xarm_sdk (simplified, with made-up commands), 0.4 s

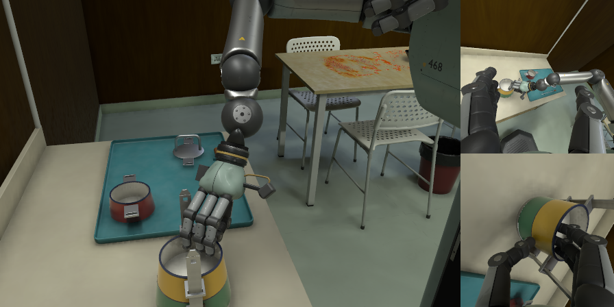R 589 2 80, 39 43 -82, 56 59 58, 24, tips 0 -12 144, 23 37 146, 0 29 146, -23 38 147. L 413 132 531, 66 -62 -42, -50 -78 37, 126, tips 0 76 145, 23 -74 147, 0 -74 147, -23 -74 147. Base. Camera 700 544 565, -24 -84 -48, -96 27 0
right.set_servo_cartesian([588.6, 1.9, 79.5, 144.7, -0.4, 136.9])
right.set_gripper_position(161)
right.move_thumb(0.0, -12.3, 144.2)
right.move_index(23.0, 37.3, 146.3)
right.move_middle(0.0, 29.4, 146.2)
right.move_ring(-23.0, 37.8, 146.7)
left.set_servo_cartesian([412.5, 131.9, 530.9, 138.9, -55.7, 3.5])
left.set_gripper_position(850)
left.move_thumb(0.0, 75.8, 144.9)
left.move_index(23.0, -74.1, 146.5)
left.move_middle(0.0, -74.1, 146.5)
left.move_ring(-23.0, -74.1, 146.5)
base.move(0.0, 0.0, 0.0)

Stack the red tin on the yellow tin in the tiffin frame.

right.set_servo_cartesian([588.4, 1.4, 85.1, 144.7, -0.4, 136.9])
right.set_gripper_position(218)
right.move_thumb(0.0, -12.0, 144.2)
right.move_index(23.0, 37.3, 146.5)
right.move_middle(0.0, 37.4, 146.7)
right.move_ring(-23.0, 37.3, 146.3)
left.set_servo_cartesian([412.5, 131.9, 530.9, 139.1, -55.7, 3.3])
